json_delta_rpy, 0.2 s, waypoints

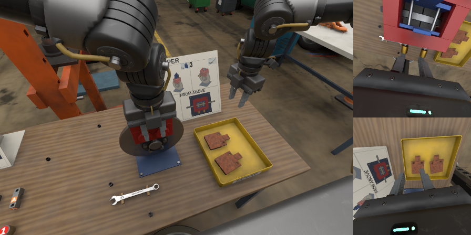R 478 -360 215, 1 0 -100, -98 -20 -1, 40. L 383 -39 258, -1 0 -100, 2 -100 0, 33. Base. Camera 121 -23 617, 63 -19 -75, -29 -96 0

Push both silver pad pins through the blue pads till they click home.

{"right": {"position": {"x": 3.0, "y": 0.1, "z": -1.6}, "rotation": {"roll": 0.0, "pitch": 0.2, "yaw": 0.0}}, "left": {"position": {"x": 16.6, "y": 0.0, "z": -1.1}, "rotation": {"roll": -0.1, "pitch": -0.9, "yaw": 0.4}, "grip": 0.31}, "base": {"forward": -0.1, "left": 0.0, "turn_left": 0.0}}
